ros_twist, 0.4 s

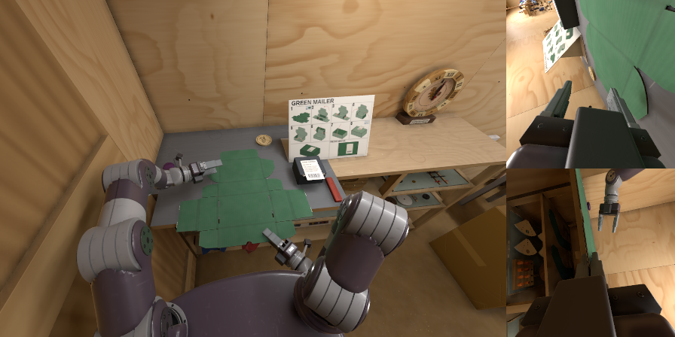R 307 -123 903, 82 57 0, 1 -1 100, 7. L 611 37 986, 38 -88 -28, 31 41 -86, 69. Base. Camera 20 -15 1614, 65 -13 -75, -19 -98 0

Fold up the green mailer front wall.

right_twist: {linear: {x: 0.005, y: -0.073, z: 0.000}, angular: {x: 0.00, y: 0.00, z: 0.00}}
right_gripper: {position: 0.000}
left_twist: {linear: {x: 0.000, y: 0.000, z: 0.000}, angular: {x: 0.00, y: 0.00, z: 0.00}}
left_gripper: {position: 0.069}
cmd_vel: {linear: {x: 0.000, y: 0.000}, angular: {z: 0.000}}
